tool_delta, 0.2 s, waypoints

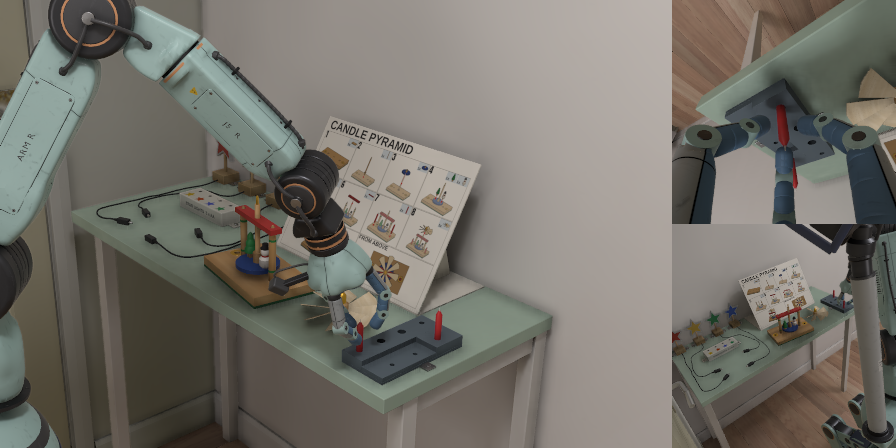R 47 661 1224, 31 94 15, 31 -25 92, 29, tips 0 -23 146, 19 11 147, -19 11 147. Base. Camera 724, 1 38 93, 100 -2 0

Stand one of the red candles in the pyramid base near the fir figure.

R500499503500500500501t500500500i500500500m500500500
